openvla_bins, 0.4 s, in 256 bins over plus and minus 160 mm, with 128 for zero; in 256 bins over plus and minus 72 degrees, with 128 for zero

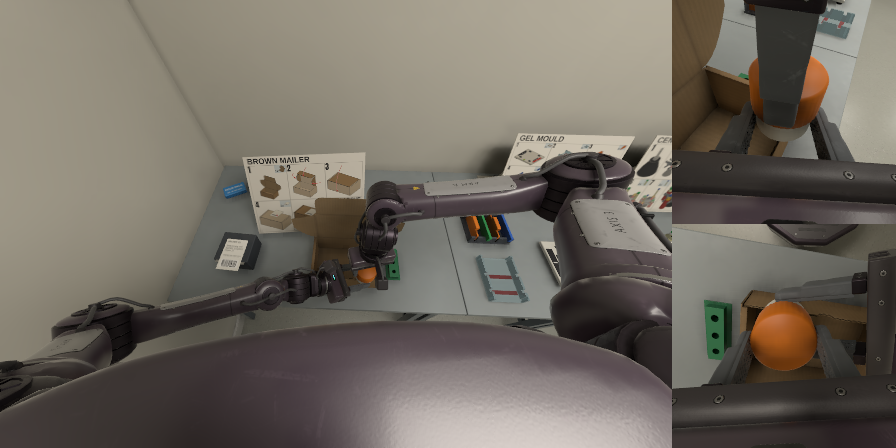R 89 132 650, 0 53 85, -98 17 -11, 59. L 77 158 683, 87 -3 50, 31 81 -50, 51. Base. Camera 790, 0 -53 -85

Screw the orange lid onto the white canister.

129 128 128 128 128 128 171 128 128 128 128 128 128 98 128 128 128
